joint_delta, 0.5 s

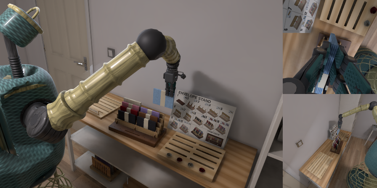R joints 136 26 32 89 -45 -65 -76, 825 -225 1138, 1 -1 -100, -96 -29 -1, 12. Torso joints 683. Base. Camera -136 -992 1744, 61 65 -45, 74 -67 3

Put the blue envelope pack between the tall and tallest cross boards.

R504448535509521500541488 B500500500
